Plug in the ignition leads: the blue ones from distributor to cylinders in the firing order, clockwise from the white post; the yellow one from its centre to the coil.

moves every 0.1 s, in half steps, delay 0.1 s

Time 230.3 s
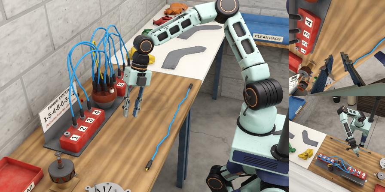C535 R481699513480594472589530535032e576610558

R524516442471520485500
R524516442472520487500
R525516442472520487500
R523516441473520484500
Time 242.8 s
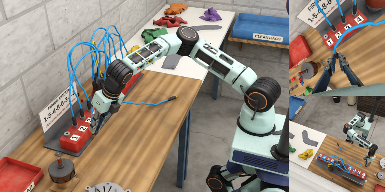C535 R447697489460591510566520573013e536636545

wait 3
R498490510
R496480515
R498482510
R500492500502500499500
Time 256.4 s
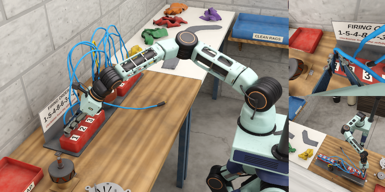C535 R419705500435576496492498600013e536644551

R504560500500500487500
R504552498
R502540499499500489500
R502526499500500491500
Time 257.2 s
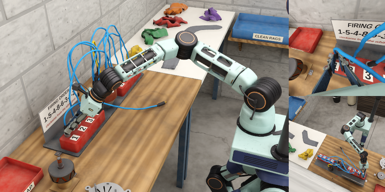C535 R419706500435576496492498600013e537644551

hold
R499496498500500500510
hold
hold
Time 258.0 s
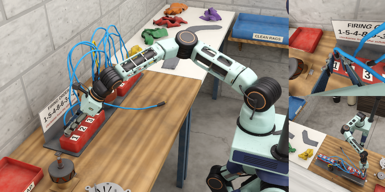C535 R421705500436576496492498600024e538643552

R564490505504496489500
R584488505505496482500
R597488505509494476500e532468516
R597490509511494471500e527474511
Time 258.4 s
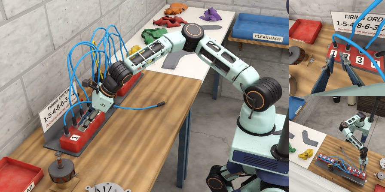C535 R436702501443582497489496599024e543637556

R588492518509492467500
R579494531510492464503
R571496544512492464500
R565496549512492465505
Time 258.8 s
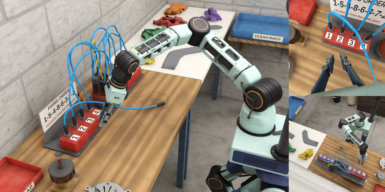C535 R454701506464593502482491598026e549632558

R564496552512492465500
R566496555512492464500
R564498556512492464500e498502501
R563498554512492464504
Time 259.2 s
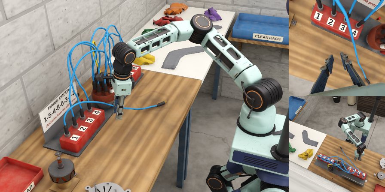C535 R469700518488599508473489596029e551630558

R562498552512492465500
R561500555512492465500
R561504560512492464500
R560512562512492464500
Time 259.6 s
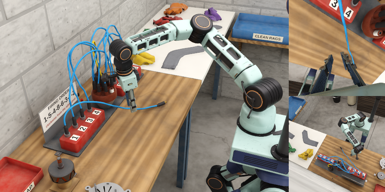C535 R484700531516597517463489592033e551629558

R558518563512492465500e496494491
R555520565512492465500e493494490
R554520563512492465500e492496488
R555522565512492465500e492496488
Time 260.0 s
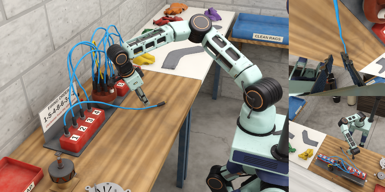C535 R495704543536590526456492590033e551629557

R555520565512492465500
R551522562511492468500
R549526557511492471500
R539528546510494473500
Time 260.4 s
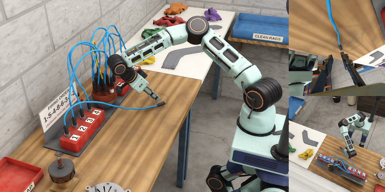C535 R509709558557574536449497586033e549632557

R525532530508496479500
R511530515507496486500
R506524504
R503514501501498497500
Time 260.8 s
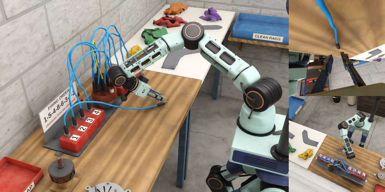C535 R512715563564565541446499584033e545637558

R500506500
hold
hold
hold
R499512507500500500497
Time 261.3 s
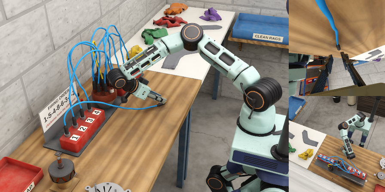C535 R512716563564565541446500584033e545638557

R500522513500500500494
R500526518
R501526515
R500528509501498502500
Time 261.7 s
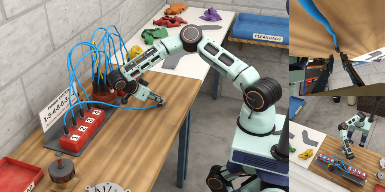C535 R512720565564565541446500584027e545640558

R499528503
R500522500
R500512500
R500506500500500500500
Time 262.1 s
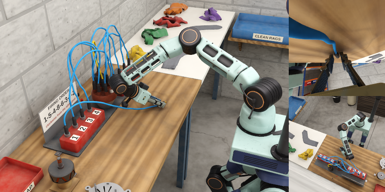C535 R512725566564565542445499584027e544643559

hold
hold
R500506500500500500490
R500506500500500500490
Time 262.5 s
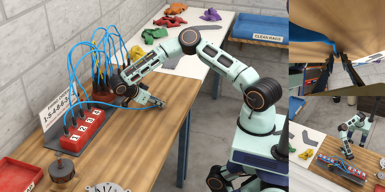C535 R512725566564564542445499584027e544644559

R500506500498500501490
R499506503499500503483
hold
R498506501500500500500
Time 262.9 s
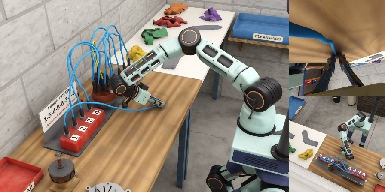C535 R512726566564565542446499584014e544644559

hold
hold
hold
hold
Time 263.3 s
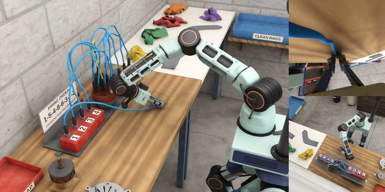C535 R512726566564564542446500584013e543644559

R500494500498502505500
R500482500499504512500
R499460498498510519500
R498446496497514526500
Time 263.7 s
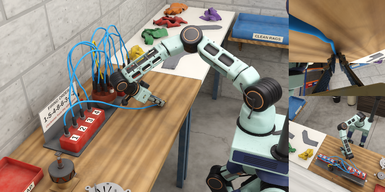C535 R512723566561568540448497585013e545642560

R491446495496516529500
R484454494495518531500
R475464494496518533500
R471470494496516533500
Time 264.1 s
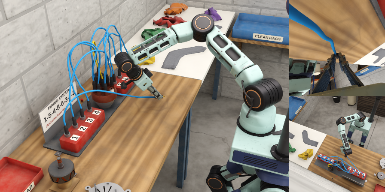C535 R509712565548582531460489591013e556631563

R468476493496516533500
R466478494496516533500
R466476494496516533500
R465476492496516533500
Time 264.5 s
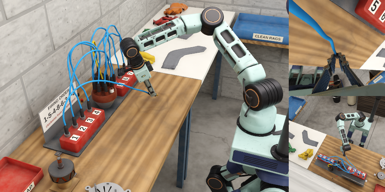C535 R502706564529593524475483595013e564624565

R465476492496516533500
R466474494496516533500
R466474494496516533500
R468476493496516533500
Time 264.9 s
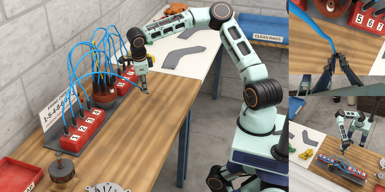C535 R494700562505598518494482598013e575618566

R466476494497518535500
R466474494497518535500
R466474494496516533500
R466476494496516533500
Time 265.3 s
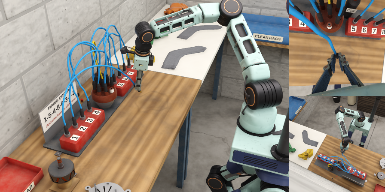C535 R487695561485597517509484598013e582615566

R466474494495516536500
R466474494495516536500
R469474495496516533500
R464474495496516533500
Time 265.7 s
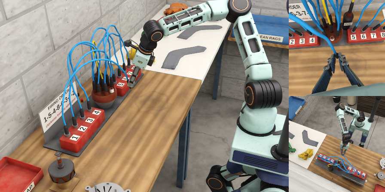C535 R479689559460590517526493596013e591611565

R460478499497514530500
R452484507498514528500
R445494515498512523500
R440502517498508519500
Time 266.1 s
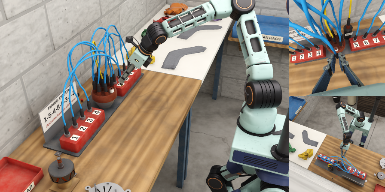C535 R470685560446581520536501593013e592609564

R449510519498506514500
R465514514500504509500
R484512508
R495512503
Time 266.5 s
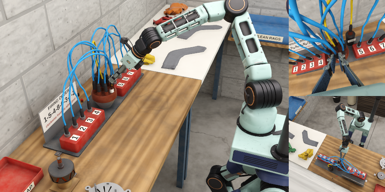C535 R460688564439577522539505592013e586611564

hold
hold
hold
R501502502504500498500
R499506503505500497500
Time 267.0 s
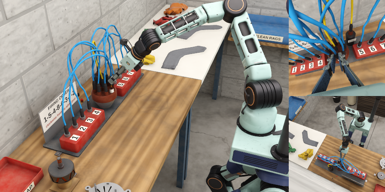C535 R461689564439576522539505592013e585611564

R498508501505500497500
R499508498
R501512497
R500516500
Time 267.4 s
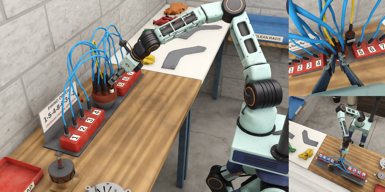C535 R460691564441577524539501592013e584611563

R500522500499500498500
R502528499497500495500
R502538499497500493500
R504542500496500491500
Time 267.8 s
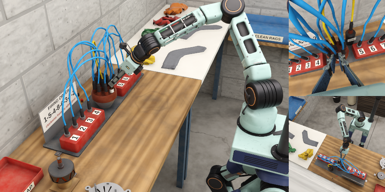C535 R460693564441577524539501592013e583612564

R504552500493500490500
R506558499492502488500
R505556497494502487500
R506554499
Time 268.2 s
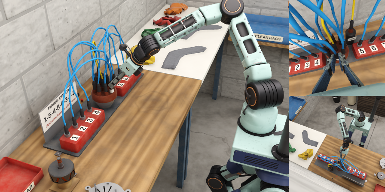C535 R460694564440577524539501592013e582613564

R504542500494500492500
R504528500495500494500e499514512
R502514499496502497500e502508508
R502502499497502499500
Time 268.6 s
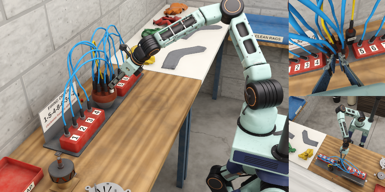C535 R460694564440576524539501592013e582613565

R502498499
hold
R502498499500500500500
hold
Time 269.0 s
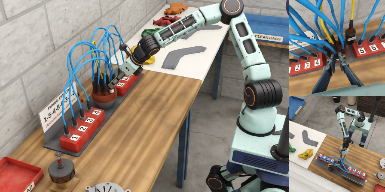C535 R460694564441577524540502592013e583613565

hold
R502498499500500500510
hold
hold
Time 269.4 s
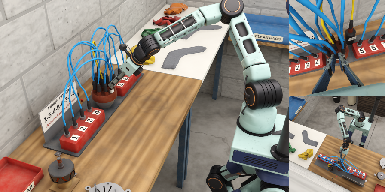C535 R460694564440577524539502592015e583613565

hold
R502500499
R511498495
R524494491500500500504
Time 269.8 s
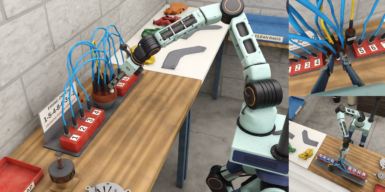C535 R461694563440577524539501592024e584612564

R545488483
R565480474499500498517
R575472467
R579466465500500500522
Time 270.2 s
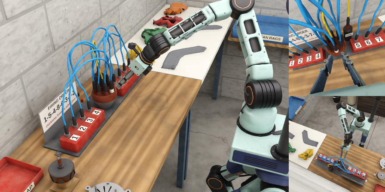C535 R474689558441577524540501592041e595605560

R577466466
R568468470499500498513e569482478
R548476480
R530484488
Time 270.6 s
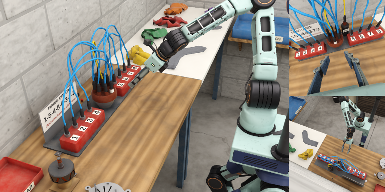C535 R487683552440576525540501592060e607600554

R513492494
hold
hold
hold
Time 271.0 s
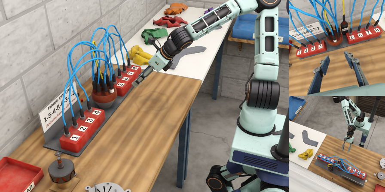C535 R490682551441577524540502592060e612599553

hold
hold
hold
hold
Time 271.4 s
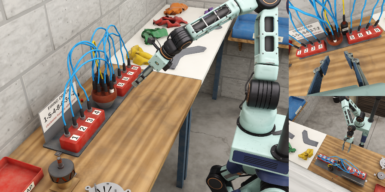C535 R490682551441577524540502592060e612599554

hold
hold
hold
hold
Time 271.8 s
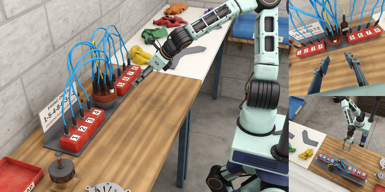C535 R490682551441577524540502592060e612599554

done
